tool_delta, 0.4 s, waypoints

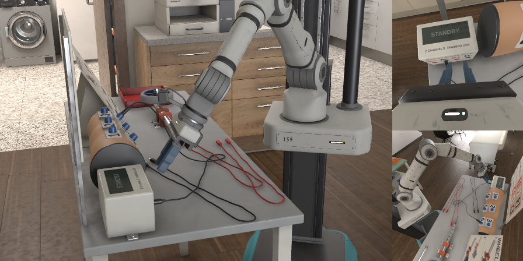R -95 506 1205, -56 82 -12, -19 1 98, 27. Base. Camera 624, -1 33 94, 100 3 0

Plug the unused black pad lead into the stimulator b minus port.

R525605455482499526500 B500500500
